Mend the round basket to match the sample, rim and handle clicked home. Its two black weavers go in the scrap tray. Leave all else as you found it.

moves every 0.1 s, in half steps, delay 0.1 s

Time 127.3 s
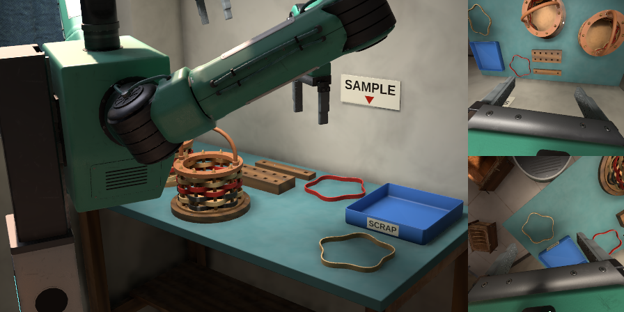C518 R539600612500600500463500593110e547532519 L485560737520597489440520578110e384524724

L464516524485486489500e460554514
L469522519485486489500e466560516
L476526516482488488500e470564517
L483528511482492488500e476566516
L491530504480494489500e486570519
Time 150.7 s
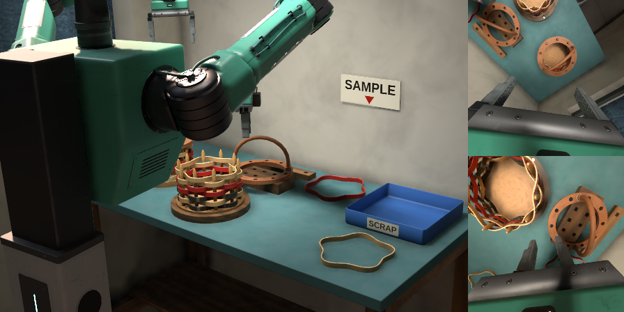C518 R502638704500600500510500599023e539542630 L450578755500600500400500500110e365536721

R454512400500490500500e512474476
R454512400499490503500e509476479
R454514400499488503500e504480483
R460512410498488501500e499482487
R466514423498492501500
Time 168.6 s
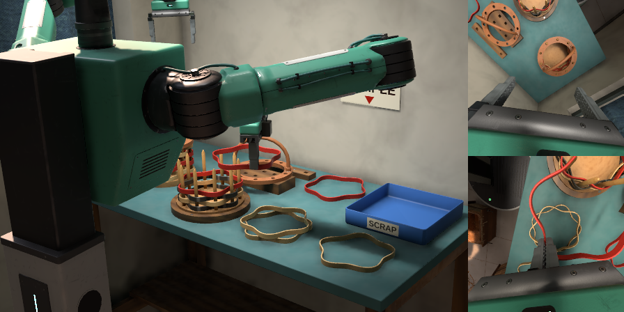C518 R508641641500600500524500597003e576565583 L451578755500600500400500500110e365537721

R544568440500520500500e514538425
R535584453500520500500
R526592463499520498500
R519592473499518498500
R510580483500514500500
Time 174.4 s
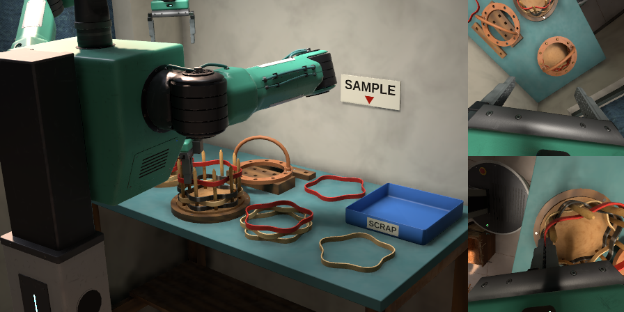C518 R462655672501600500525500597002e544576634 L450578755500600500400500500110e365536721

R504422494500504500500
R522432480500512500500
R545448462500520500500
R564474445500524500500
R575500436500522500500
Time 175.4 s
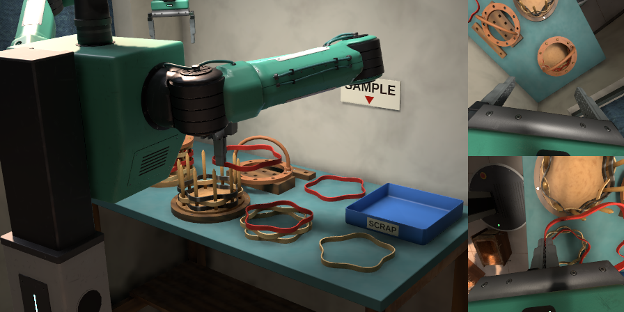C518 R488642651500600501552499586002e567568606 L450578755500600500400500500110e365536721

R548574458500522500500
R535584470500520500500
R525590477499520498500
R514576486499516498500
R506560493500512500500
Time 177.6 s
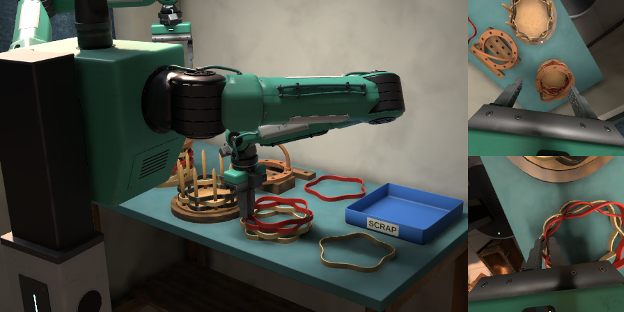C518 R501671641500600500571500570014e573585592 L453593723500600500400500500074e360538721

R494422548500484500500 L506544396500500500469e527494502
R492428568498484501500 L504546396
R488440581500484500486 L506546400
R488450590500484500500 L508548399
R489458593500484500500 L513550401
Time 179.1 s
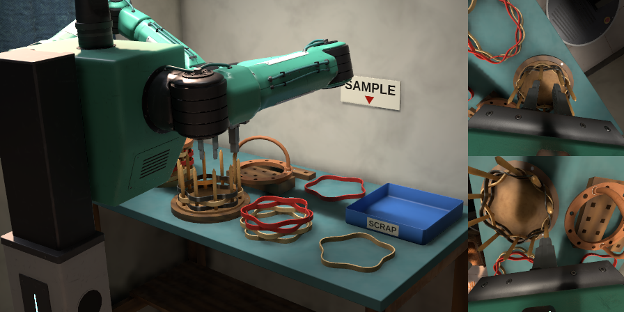C518 R494648698501600500541500591000e551574627 L479643667500600500400500500025e413549719

R499516498
R499518498
hold
hold
hold
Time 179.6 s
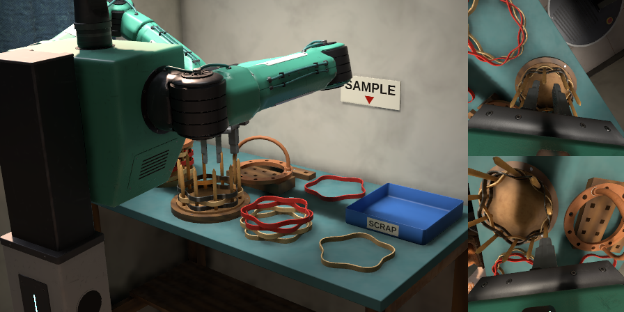C518 R494648698501600500541499591000e551574627 L480644667500600500400500500025e414550719

hold
L499498503
L498498505
hold
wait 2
L502512504500498500500
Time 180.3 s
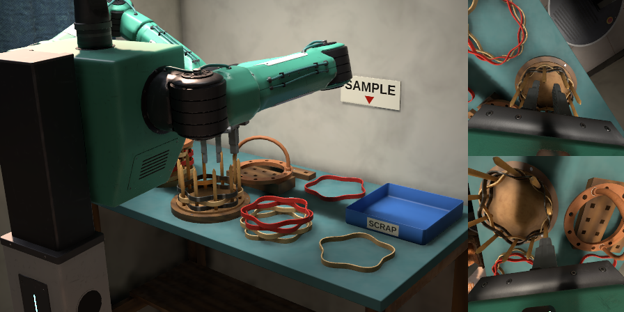C518 R494648698501600500541499591000e551574628 L480644667500600500400500500025e414550719

L505528507
L504546505
L501554502
L500548500
L500534500e511520500
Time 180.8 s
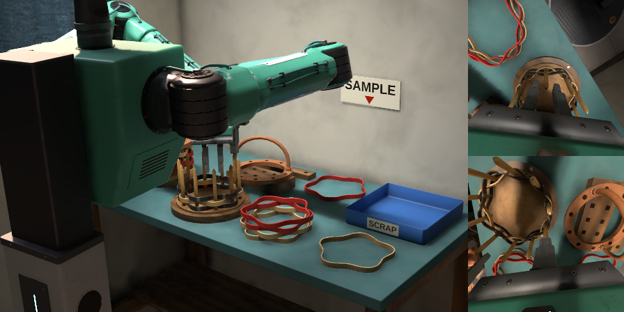C518 R494648698501600500541499591000e551574628 L481653668500600500400500500025e416556720

L500518500e506508500
hold
hold
L498498501500500500476
hold
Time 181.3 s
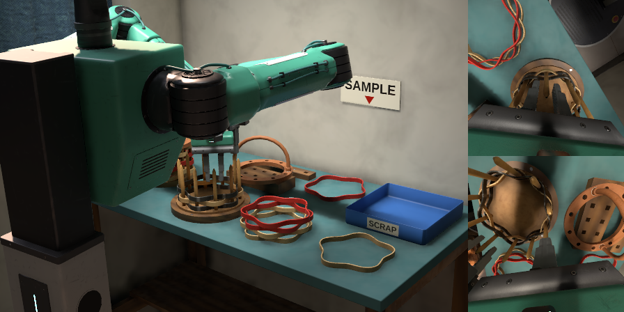C518 R494648698501600500541499591000e551574628 L481658668500600500400500500025e418559720

hold
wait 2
L500496500
L500490500
L500486500
L497482499
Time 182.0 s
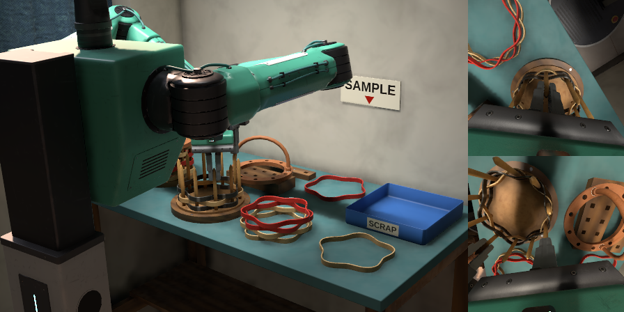C518 R494648698501600500541499591000e551574628 L481657668500600500400500500009e418558720

L497480499
L498478501
L498484501
hold
hold
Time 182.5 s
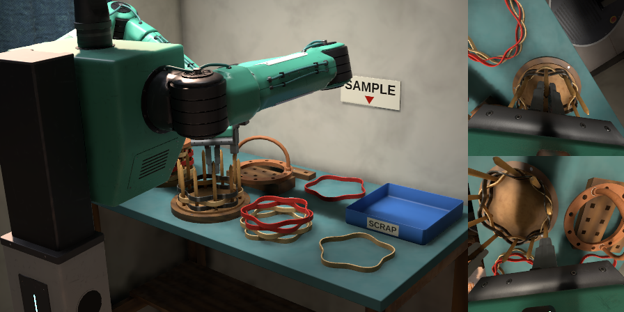C518 R494648698501600500541499591000e551574628 L480652668500600500400500500009e416555720

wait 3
L500500500
hold
hold
L499470498
L499440498e484464498
L498422501e479454496
L498420501e478454494
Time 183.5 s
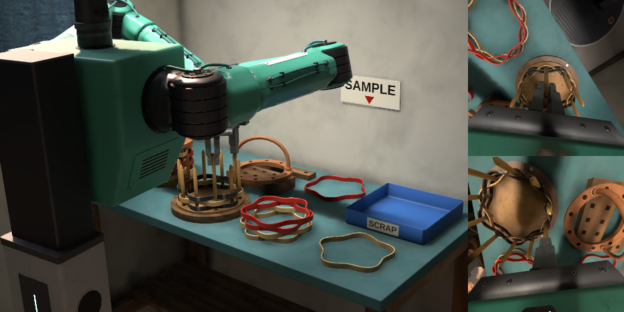C518 R494648698501600500541499591000e551574628 L481644668500600500400500499009e414552719

L500416500
L500416500
L496416502
L492418506
L469428524
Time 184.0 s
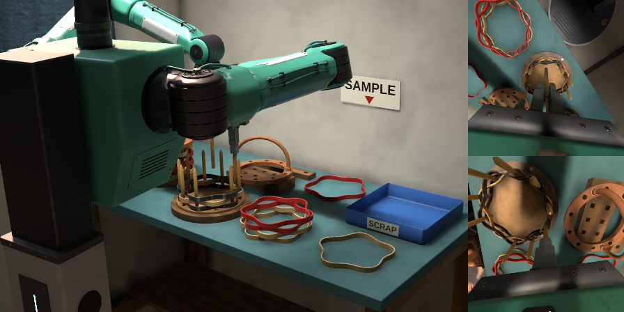C518 R494648698501600500541499591000e551574628 L480621669500600500400500499009e408540718

L442444544e414476512
L426460561
L424470573
L443472587501502502500
R501512497 L462466596
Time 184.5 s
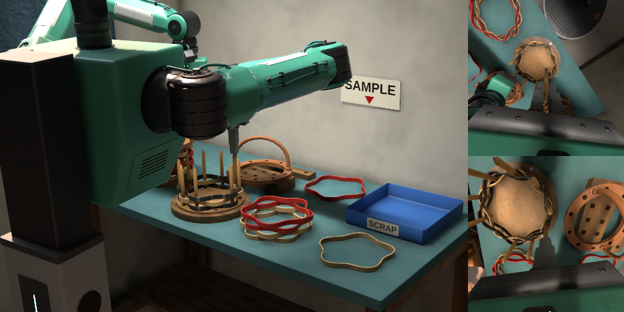C518 R494648698501600500541499591000e551574628 L464609683501600500400501500009e384535721

R501490497500498500500 L479460600e438506502
R500466496500494500500 L486456601e452502498
R495448487499484498500 L489454598e465502499
R489448474500474496500 L488452596502502499500e470504500
R480470458500468494500 L488452596e480504500
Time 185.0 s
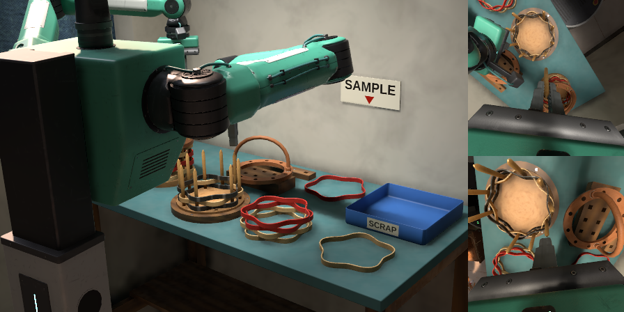C518 R493641697502600500533500595000e552571627 L459598711500600499400500501009e367538721

R474492444500466494514 L489456598e489504500
R469506435498466494500 L491456599e498502501
R469512431498466494500 L491456599e507500501
R466512430498466496500 L491454599e513498501
R466512430498466496500 L490456595e520498502
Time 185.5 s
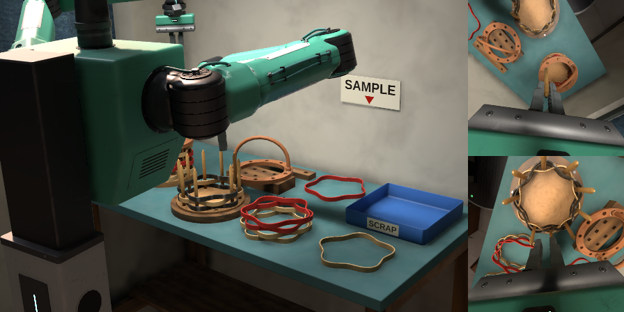C518 R486640682508600501501499600014e553567625 L455586738500600499400500501009e363538721

R469514435500470494500 L491462582e522498502
R473516446500474496500 L495470565502502499500e522498502
R484510468499484498500 L498482536
hold
L501498497
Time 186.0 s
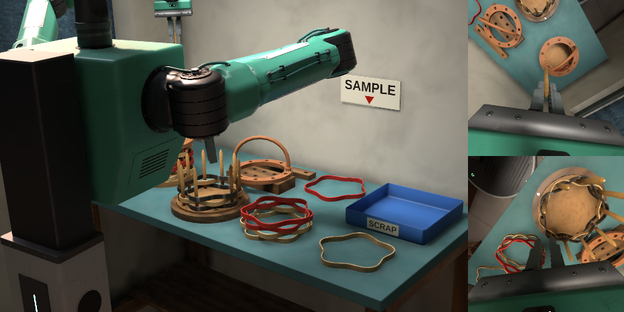C518 R479644669511599503479500598014e553567625 L453578756500600500400500502009e367537721

hold
R501500497
R504512498
R504526500498498501500
R504542498
R501552497
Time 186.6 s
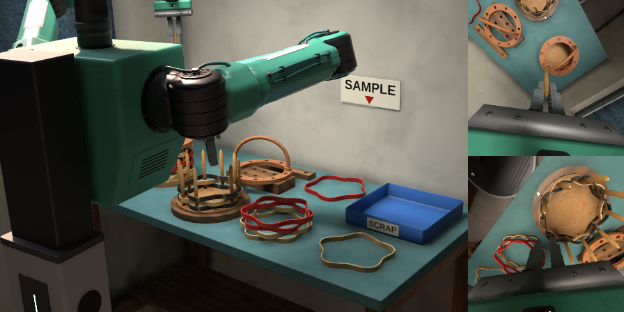C518 R480647669511599502479501598014e553568625 L453578756500600500400500502009e367537721

R500560496
R500564496e495536509 L500498496
R501562497e492532508
R499558498
R498546496
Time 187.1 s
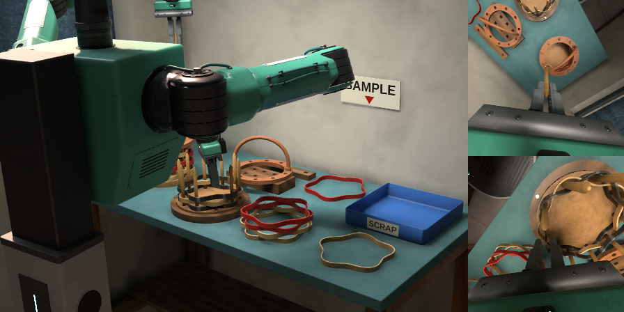C518 R480663669511599501478501598014e552577627 L453578756500600500400500502009e367537721

R500530496
R501516497
R501504497
hold
hold
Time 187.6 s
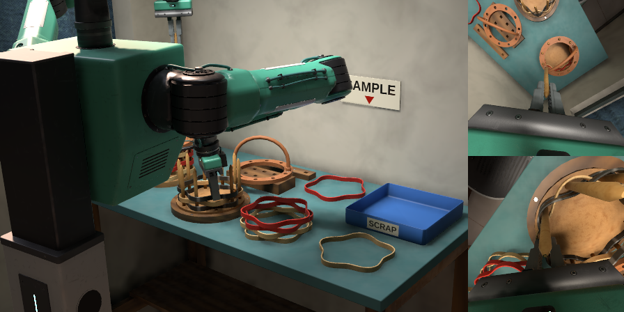C518 R480671669510599501478501598014e551582628 L453578756500600500400500502009e367537721

R498496496503500501500
R497496497503502501486
hold
R499498498
hold
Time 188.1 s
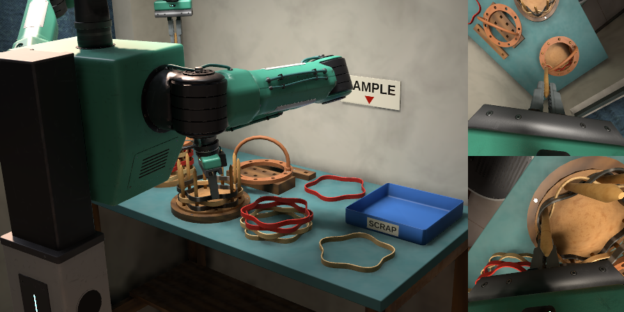C518 R480670669510599502479500598003e551582627 L453578756500600500400500502009e367537721

R499494498
R499470498
R501442497
R501426497
R499420498
R498418496
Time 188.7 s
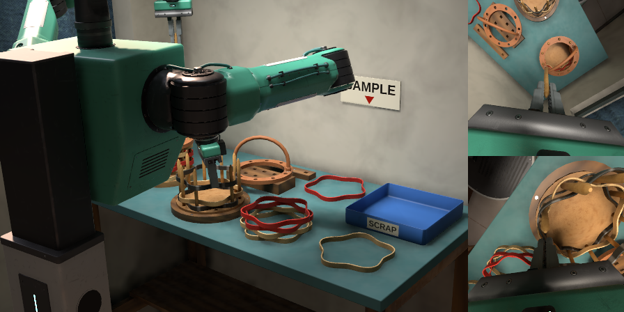C518 R480660669510599503479500598003e552576626 L453578756500600500400500502009e367537721

R503418497
R517420493500506500500
R536428487500512500500
R566460477500514500500e541470442
R592494470500514500500e555494423
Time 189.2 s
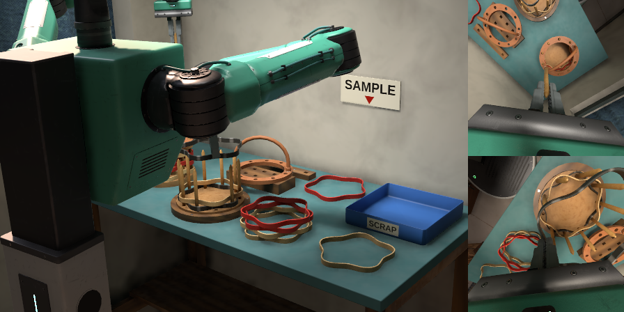C518 R483639668510599502483500599003e556564621 L453578756500600500400500502009e367537721

R604510468500516500500e554508417
R604514468500516500500e551510414
R602514468499514498500
R602516468499514498500
R602518468500514500500
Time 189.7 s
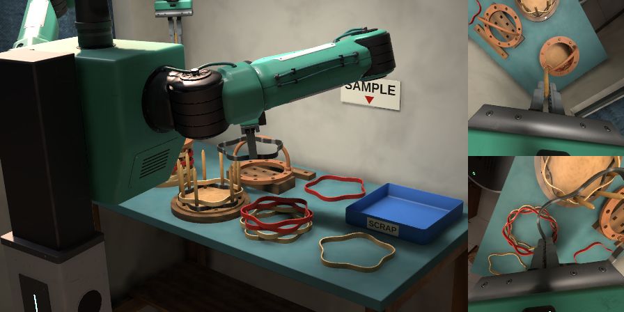C518 R510640661510599501497500600003e570564598 L453578756500600500400500502009e367537721

R601522467500514500500
R599526467501514497500
R596530471501514497500e515512433
R596532471500514500500e512512436
R596532471500514500500e510516440
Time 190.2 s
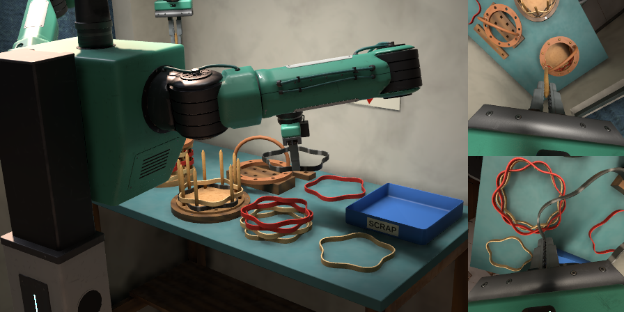C518 R537647653510599499510499599003e578568576 L453578756500600500400500502009e367537721

R596532471500514500500e506518448
R596534471499514498500e505518450
R596532471501514497500e503514455
R596532471502514499500e502514462
R596530471500514500500
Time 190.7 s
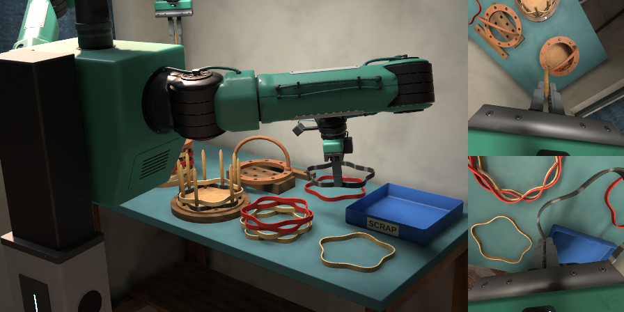C518 R564657646510599498524500597003e579573560 L453578756500600500400500502009e367537721

R595532469499514498500
R595532469499514498500
R592530472502514499500
R579526476502512499500
R563520480499510498500
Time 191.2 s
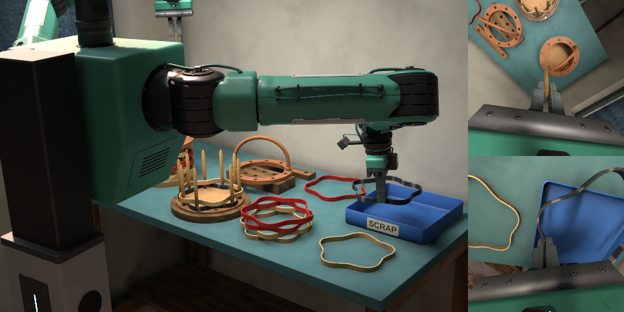C518 R590666638509600497536500593003e579577553 L453578756500600500400500502009e367537721

R534510488499506498500
R510500498
R500496500
hold
R497498499
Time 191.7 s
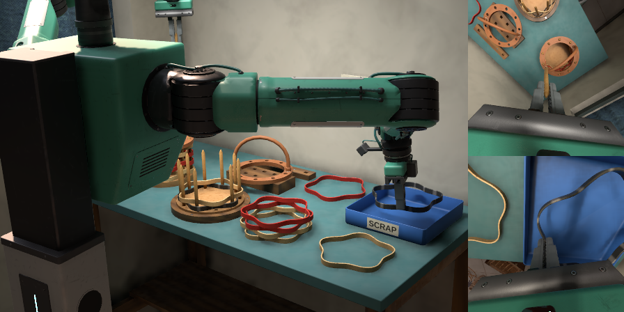C518 R599669636510599496541500591003e579578552 L453578756500600500400500502009e367537721

hold
R496498500
R494498500
hold
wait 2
R498510496
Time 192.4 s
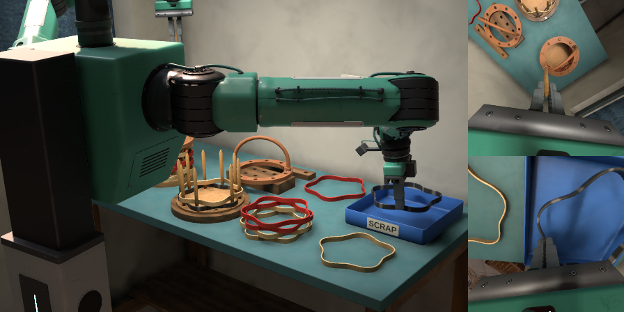C518 R599669636510599496541500591003e579578552 L453578756500600500400500502009e367537721

R498526494
R498542494e501514517
R498550496e500516522
R500544500e500518522
R497532499e500514515
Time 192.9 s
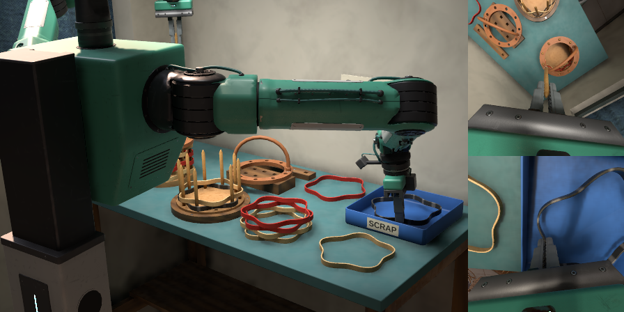C518 R599679635510599496541500591003e579581554 L453578756500600500400500502009e367537721

R497514499
R497502499
hold
hold
R499498498500500500511
hold
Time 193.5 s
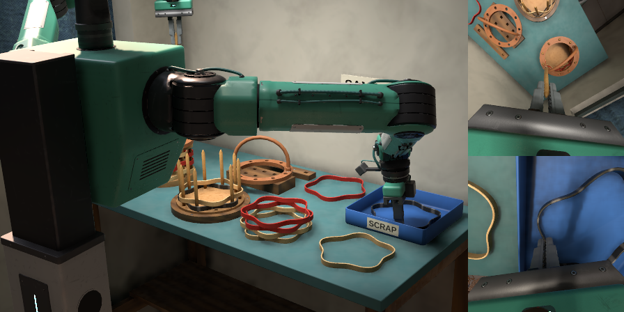C518 R599682635510599496541500591003e579583556 L453578756500600500400500502009e367537721

hold
hold
R497492499
R497468499
R497440499
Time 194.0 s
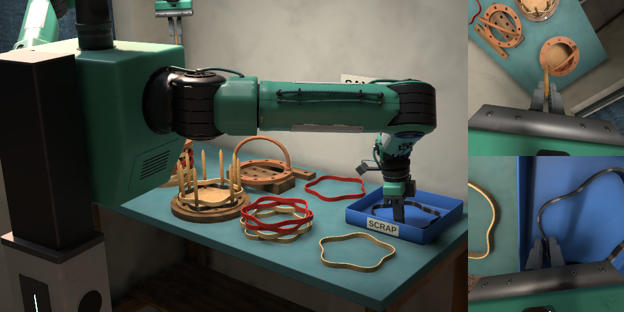C518 R599681635510599496541500591014e579583556 L453578756500600500400500502009e367537721

R494422500500496500500
R483416505500492500500
R452428514500490500500
R418448521500486500500e500478511
R400464526500484500500e501482523
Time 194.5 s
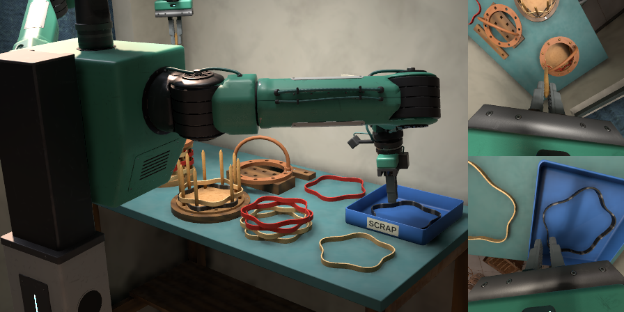C518 R589661638510599497534499594014e579575551 L453578756500600500400500502009e367537721

R394472527500486500500e502486530
R392476526500486500500
R393476525500486500500
R394476527499486503500
R394476527499486503500e499488555
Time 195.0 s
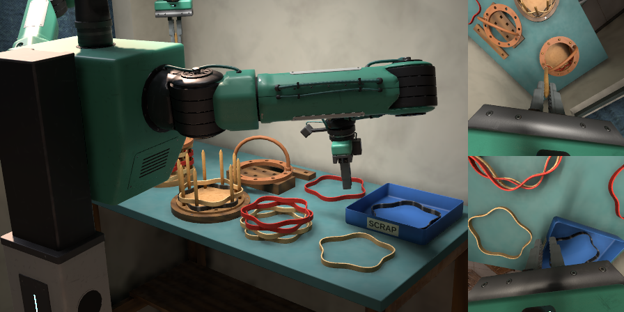C518 R563655644511599498522499598014e579573557 L453578756500600500400500502009e367537721

R394476527500484500500e496486562
R394476527500484500500e492488570
R394474527500486500500e491490573
R394474527500486500500e487488579
R393478525500486500500e480490586
